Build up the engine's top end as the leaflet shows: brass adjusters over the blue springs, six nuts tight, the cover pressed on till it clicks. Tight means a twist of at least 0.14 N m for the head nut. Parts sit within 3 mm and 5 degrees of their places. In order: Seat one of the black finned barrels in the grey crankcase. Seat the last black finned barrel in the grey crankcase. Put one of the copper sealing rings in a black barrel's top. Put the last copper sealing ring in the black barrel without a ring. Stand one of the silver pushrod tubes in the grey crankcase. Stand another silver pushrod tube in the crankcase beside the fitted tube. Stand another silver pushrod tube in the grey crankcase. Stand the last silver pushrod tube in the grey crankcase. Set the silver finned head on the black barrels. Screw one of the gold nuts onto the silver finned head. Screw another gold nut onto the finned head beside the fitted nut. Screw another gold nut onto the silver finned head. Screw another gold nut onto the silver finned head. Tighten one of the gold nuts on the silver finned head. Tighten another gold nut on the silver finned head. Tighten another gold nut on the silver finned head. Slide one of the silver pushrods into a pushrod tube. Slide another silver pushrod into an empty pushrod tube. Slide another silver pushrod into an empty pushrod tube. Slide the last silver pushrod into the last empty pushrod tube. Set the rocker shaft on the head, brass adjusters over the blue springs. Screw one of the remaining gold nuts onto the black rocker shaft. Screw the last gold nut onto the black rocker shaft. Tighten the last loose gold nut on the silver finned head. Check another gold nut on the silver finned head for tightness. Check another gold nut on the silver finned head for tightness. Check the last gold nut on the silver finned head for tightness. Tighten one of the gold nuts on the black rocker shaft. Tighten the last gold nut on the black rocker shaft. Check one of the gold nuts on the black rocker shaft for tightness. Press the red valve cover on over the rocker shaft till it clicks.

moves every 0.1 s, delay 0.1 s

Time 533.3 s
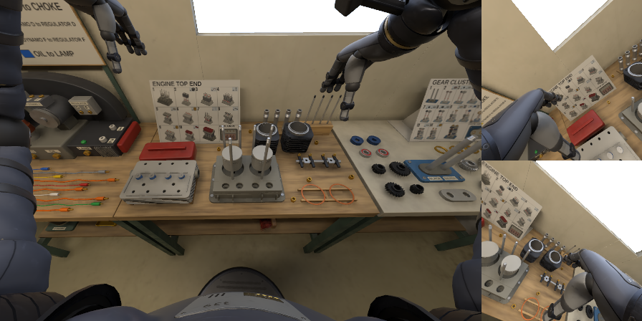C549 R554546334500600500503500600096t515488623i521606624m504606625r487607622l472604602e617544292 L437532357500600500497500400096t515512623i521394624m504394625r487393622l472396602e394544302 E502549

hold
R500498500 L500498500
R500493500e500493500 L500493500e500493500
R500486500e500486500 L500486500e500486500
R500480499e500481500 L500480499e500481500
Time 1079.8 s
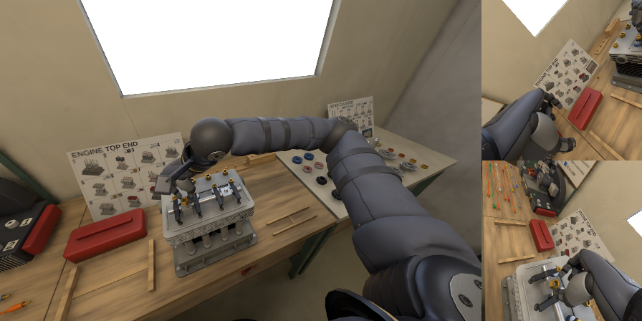C539 R463584316500600501409500542013t510526625i515564625m506543574r490540566l479539559e560550337 L375568288500600499497499400042t515493625i515413626m506457574r490460566l479461560e368551192 E477539

R513499486500496500500t506506499
R518500506500496500500
R513501521500496500500
R500501523500497500500
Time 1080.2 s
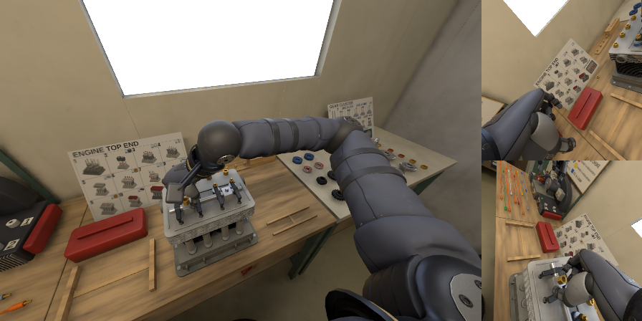C539 R468584314500600501406500535011t515530624i515569626m506543574r490540566l479539559e563550337 L375568289500600500497500400042t515493625i515413626m506457574r490460566l479461560e368552193 E477539

R487501512499496500500i501495499
R483500493500496500500
R488500478500496500500
R503499477500496500500
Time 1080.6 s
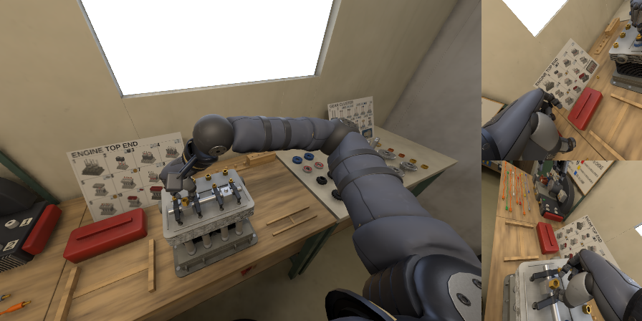C539 R463584316500600501405500530012t510526624i516564625m506543574r490540566l479539559e562551337 L375568288500600499497499400042t515493625i515413626m506457574r490460566l479461560e368551192 E477539

R514499485500497500500i499500500
R513500495t502503500
R506501499500499500500
hold
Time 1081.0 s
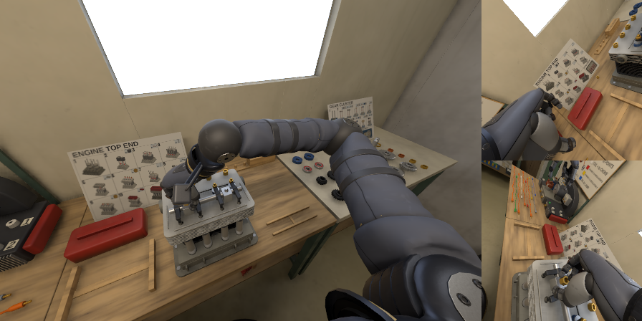C539 R467584311500600501404500527009t515530624i515564625m506543574r490540566l479539559e563551337 L375568289500600499497499400042t515493625i515413626m506457574r490460566l479461560e368551192 E477539

hold
R503500514500499500500
R505500525500497500500t500499500
R497500524500497500500e504500499
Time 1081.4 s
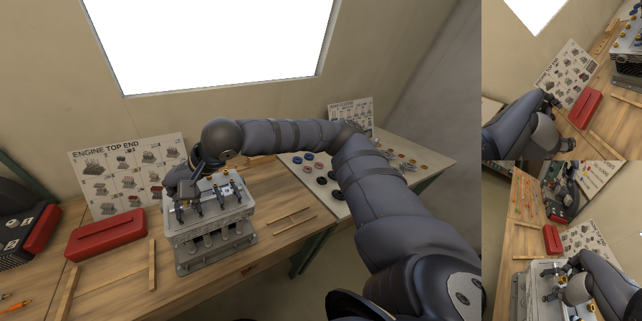C539 R468584315500600501403500525011t515530624i515568626m506543574r490540566l479539559e565552337 L375568289500600500497500400042t515493625i515413626m506457574r490460566l479461560e368552193 E477539

R487500512500496500500i500495499
R485499492500496500500i500498500
R490499476500496500500
R505499478500496501500i500501500
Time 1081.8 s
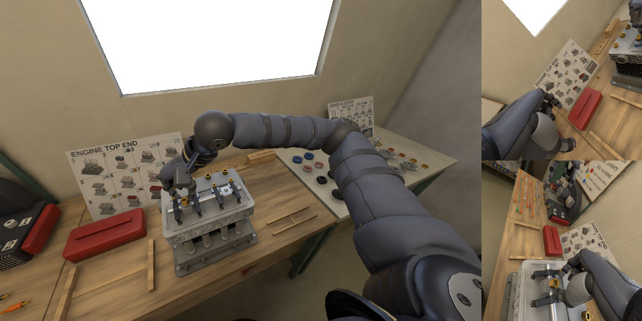C539 R463584316501600500402501519012t511526624i515564626m506543574r490540566l479539559e562551337 L375567288500600499497499400042t515493625i515413626m506457574r490460566l479461560e368551192 E477539

R516500489500496501500t505506500
R516500510500496500500
R508500524500496500500t500501500
R494501522500497500500i500497500
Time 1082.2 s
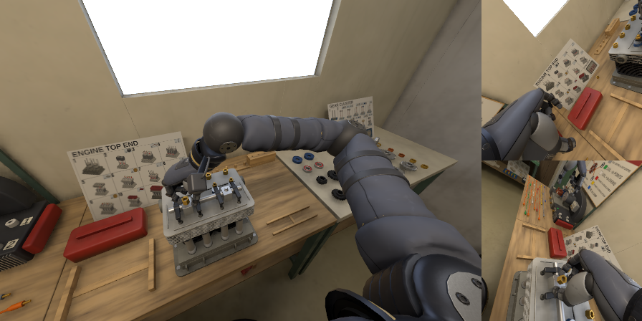C539 R468583315500600500401500512012t515530625i515569626m506544574r490540566l479539559e566552337 L375567289500600500497500400042t515493625i515413626m506457574r490460566l479461560e368551193 E477539

R484501509500497500500i500493499
R485500489500496500500i500498500
R494499476500496500500
R508499479500496500500
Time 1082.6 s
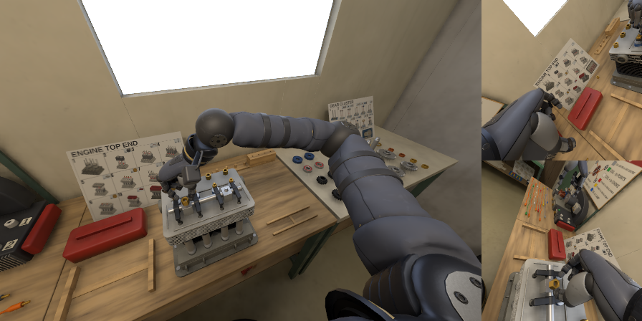C539 R463584316500600500400500507012t510526625i515564626m506543574r490540566l479539559e563553337 L375567288500600499497499400042t515493625i515413626m506457574r490460566l479461560e368551192 E477539

R517499491500496500500t507506500
R514500511500496500500t503504499e519500497
R505501524500496500500t501501500
R492501522500497500500t499500500i499497499
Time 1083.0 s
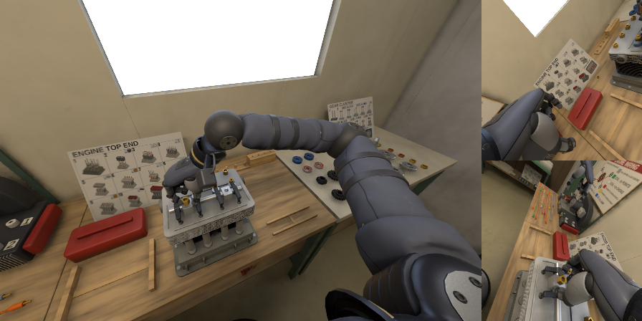C539 R468584315500600501400500501011t516530624i516569627m506543574r490540566l479539559e567554337 L375568289500600500497500400042t515493625i515413626m506457574r490460566l479461560e368552193 E477539

R484501507499497500500t499499500
R487500487500496500500
R497500475501496500500
R510499480500496500500
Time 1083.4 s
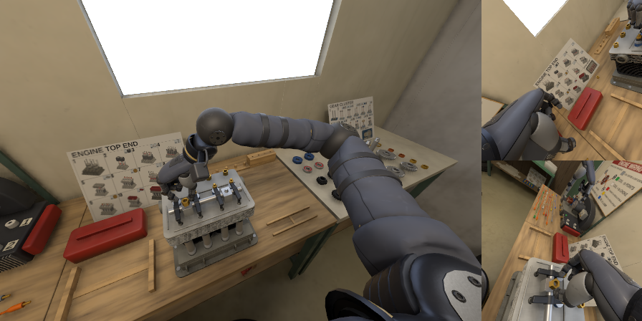C539 R463585315500600500400500496012t510526624i515564625m506543574r490540566l479539559e563554337 L375568288500600499497499400042t515493625i515413626m506457574r490460566l479461560e368551192 E477539

R518499493500496500500t506506500
R513500513500496500500
R502501525500496500500t501501500
R489501521500497500500
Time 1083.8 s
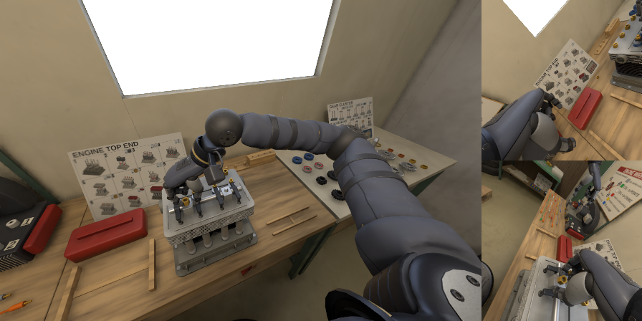C539 R468584315499600500401500489011t515530625i515569626m506544574r490540566l479539559e567555337 L375568289500600500497500400042t515493625i515413626m506457574r490460566l479461560e368552193 E477539

R483501506500497500500
R489500486500496500500
R500499475500496500500
R512499481500496500500
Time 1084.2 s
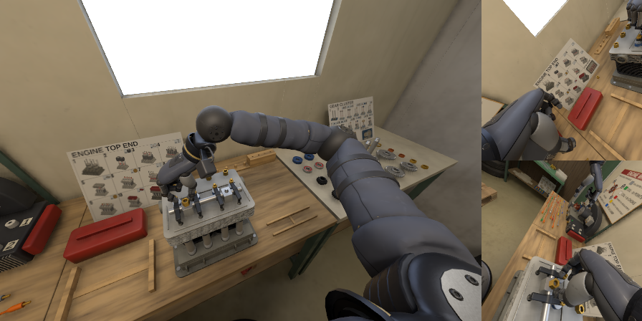C539 R463585315500600500401500484012t511527625i515564626m506543574r490540566l479539559e563556337 L375568288500600499497499400042t515493625i515413626m506457574r490460566l479461560e368551192 E477539

R518500495500496500500e517498498
R511500514500496500500
R499500525500496500500
R487500520500497500500
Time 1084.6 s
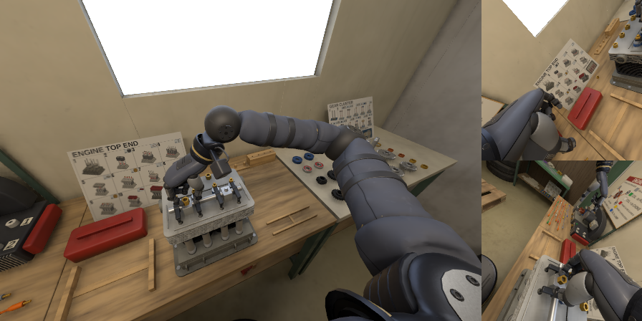C539 R468584316499600501403500477012t515529625i515569626m506543574r490540566l479539559e567556337 L375567289500600500497500400042t515493625i515413626m506457574r490460566l479461560e367551193 E477539

R482501504500497500500
R490500485500496500500
R503499475500496500500
R515499483500496500500t502501500
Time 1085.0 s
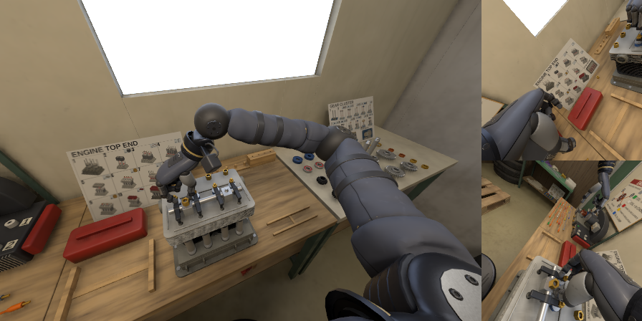C539 R463584315500600501404500472012t511527625i515564626m506543574r490540566l479539559e561556337 L375568288500600499497499400042t515493625i515413626m506457574r490460566l479461560e368551192 E477539

R519500497500496500500t506505499
R509500515500496500500t502503499
R496500525500496500500t500501500
R485501518500497500500
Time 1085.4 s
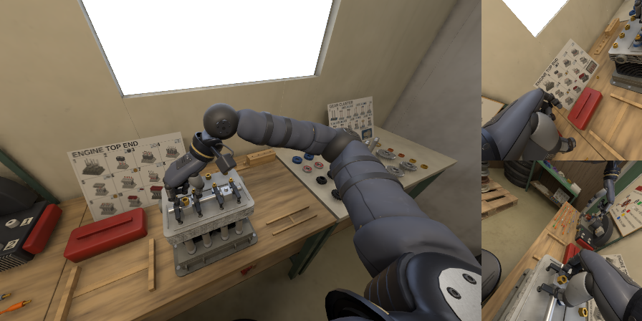C539 R468584316499600500406500466011t516530624i515569626m506543574r490540566l479539559e565558337 L375567289500600500497500400042t515493625i515413626m506457574r490460566l479461560e367551193 E477539

R482502502500497500500i500494499
R492500484500496500500e488496501
R506498475500496500500e502496500 Le500499499
R517499484500496500500i500501500e514499499
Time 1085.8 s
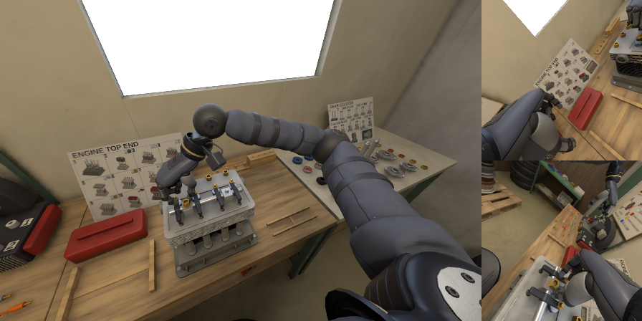C539 R464586314500600500408500461012t511527625i515564625m506543574r490540566l479539559e560560337 L375569288500600499497499400042t515493625i515413626m506457574r490460566l479461560e368552191 E477539

R519500500500496500500t506505499 Le500503501
R507499518500496500500
R494501523500497500500
R491502512500499500500t499500500i500495499
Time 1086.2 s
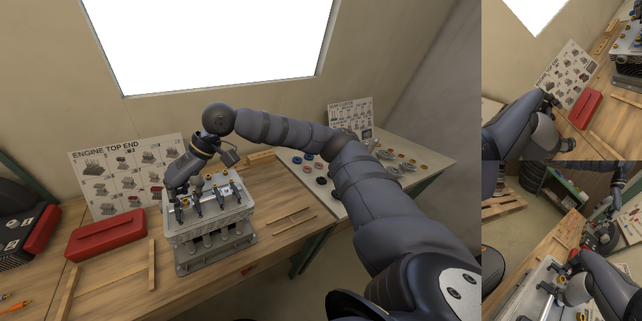C539 R468585316499600501411500455012t516530624i515570626m506543574r490540566l479539559e564558337 L375568289500600500497500400042t515493625i515413626m506457574r490460566l479461560e367551193 E477539

R494501495t499496500i500496498
R498500490i500501499
hold
R501500498500500500500
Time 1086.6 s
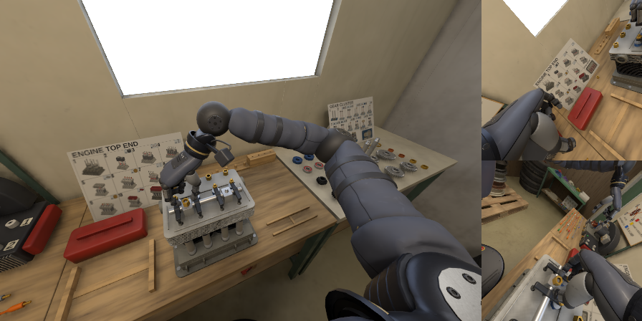C539 R466585315499600500411500455013t515527624i515566625m506544574r490540566l479539559e562558337 L375568288500600499497499400042t515493625i515413626m506457574r490460566l479461560e368551192 E477539

hold
hold
R500500501
hold
